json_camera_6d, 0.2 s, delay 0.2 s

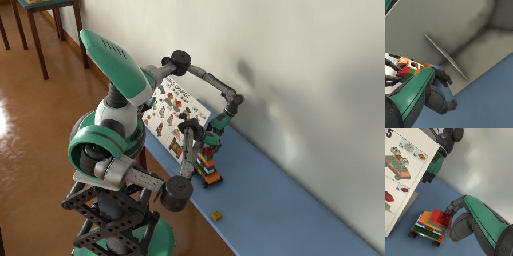R 72 104 1670, -1 77 64, 90 -28 35, 27, tips 14 22 124, 24 63 125, 6 65 124, -10 43 56, -22 42 51. L 112 37 1874, -3 77 63, 88 -28 39, 41, tips 15 -19 124, 24 -75 125, 6 -75 125, -10 -40 66, -21 -39 60. Base. Camera 1285, 3 -78 -63
{"right": {"position": [0.072, 0.104, 1.670], "rotation": [-0.445, -0.578, 0.685, 0.896, -0.276, 0.348], "gripper": 0.027, "thumb": [0.014, 0.022, 0.124], "index": [0.024, 0.063, 0.125], "middle": [0.006, 0.065, 0.124], "ring": [-0.010, 0.043, 0.056], "little": [-0.022, 0.042, 0.051]}, "left": {"position": [0.112, 0.037, 1.874], "rotation": [-0.478, -0.568, 0.670, 0.878, -0.282, 0.388], "gripper": 0.041, "thumb": [0.015, -0.019, 0.124], "index": [0.024, -0.075, 0.125], "middle": [0.006, -0.075, 0.125], "ring": [-0.010, -0.040, 0.066], "little": [-0.021, -0.039, 0.060]}, "base": [0.000, 0.000, 0.000]}

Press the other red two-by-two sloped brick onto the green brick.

{"right": {"position": [0.071, 0.114, 1.678], "rotation": [-0.445, -0.577, 0.685, 0.895, -0.274, 0.351], "gripper": 0.011, "thumb": [0.017, 0.054, 0.114], "index": [0.021, 0.047, 0.120], "middle": [0.006, 0.053, 0.119], "ring": [-0.011, 0.043, 0.056], "little": [-0.021, 0.041, 0.052]}, "left": {"position": [0.113, 0.037, 1.874], "rotation": [-0.478, -0.568, 0.670, 0.878, -0.281, 0.388], "gripper": 0.041, "thumb": [0.015, -0.019, 0.124], "index": [0.024, -0.074, 0.125], "middle": [0.006, -0.075, 0.125], "ring": [-0.010, -0.040, 0.066], "little": [-0.021, -0.039, 0.060]}, "base": [0.000, 0.000, 0.000]}
